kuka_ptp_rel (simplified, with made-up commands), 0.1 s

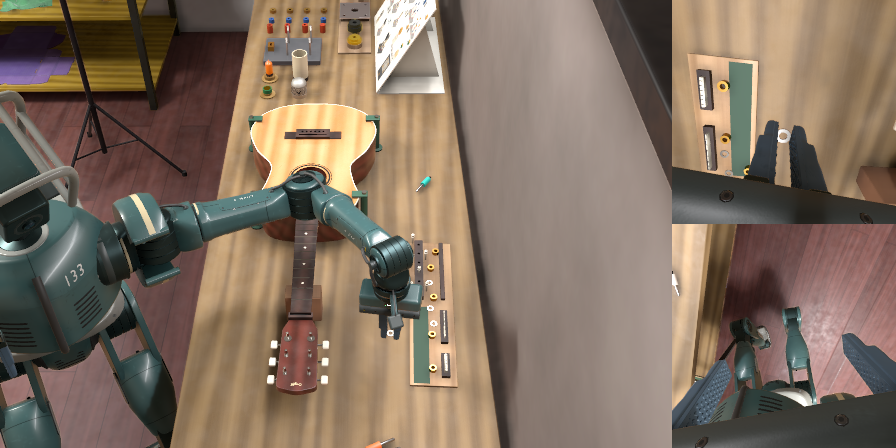R joints 155 34 -111 99 -36 102 -120, 324 -140 1132, 0 0 -100, 0 -100 0, 110. L joints 100 83 -86 84 -92 104 -40, 395 558 901, 0 2 -100, -64 -77 -1, 13. Torso joints 250. Base. Camera 1218 15 2132, -64 34 -69, 48 88 -2

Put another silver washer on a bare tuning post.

L: PTP_REL {A1 0.25, A2 0.09, A3 0.95, A4 3.98, A5 1.22, A6 1.13, A7 4.08}
L: GRIP(10.0)
